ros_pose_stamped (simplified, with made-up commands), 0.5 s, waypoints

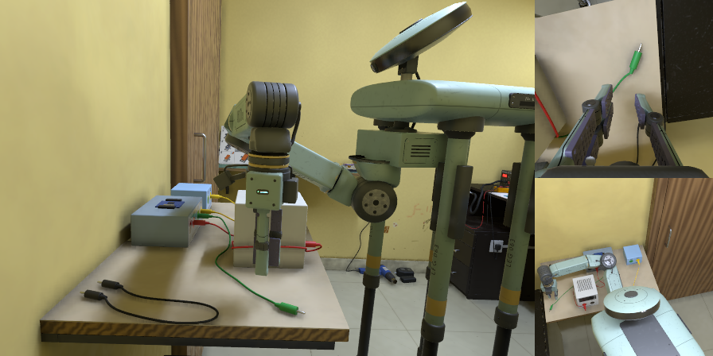R 593 278 77, 0 0 -100, 43 90 0, 30. Base. Camera 747 804 307, -28 -95 -17, -96 27 4
pose: {position: {x: 0.5929, y: 0.2778, z: 0.0773}, orientation: {x: 0.221, y: 0.975, z: -0.002, w: 0.001}}
gripper: {position: 0.0295}
base: {forward: 0.0000, left: 0.0000, turn_left: 0.000}

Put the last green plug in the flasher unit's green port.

pose: {position: {x: 0.5671, y: 0.3080, z: 0.0682}, orientation: {x: 0.369, y: 0.930, z: -0.001, w: 0.000}}
base: {forward: 0.0001, left: 0.0000, turn_left: 0.000}
